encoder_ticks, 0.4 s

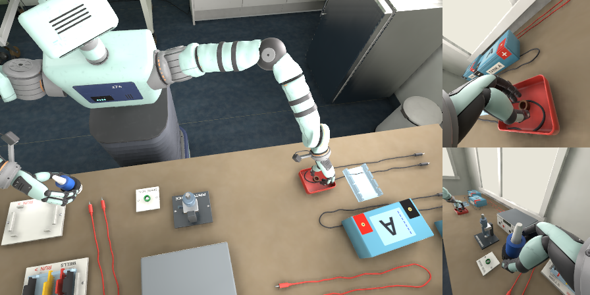R joints 114 81 -81 120 -74 44 -147, 468 -61 246, -30 54 -79, 88 48 0, 37, tips 12 14 105, 18 63 105, 3 64 105. L joints -39 117 7 74 117 -23 35, 452 698 24, 0 0 -100, -78 -63 0, 29, tips 13 -17 105, 17 -60 106, 3 -58 105. Torso joints 148. Base. Camera 723 285 875, -45 8 -89, 12 99 3
3347,2967,1132,3412,1204,2547,378,37,12,14,105,18,63,105,3,64,105,1608,3380,2129,2891,3384,1790,2450,29,13,-17,105,17,-60,106,3,-58,105,148,0,0,2048

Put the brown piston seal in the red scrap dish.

3345,2967,1132,3412,1205,2547,376,22,13,22,104,17,58,105,3,60,105,1717,3182,2384,2937,3176,1434,2580,39,13,-14,105,18,-65,106,3,-64,105,149,0,0,2048
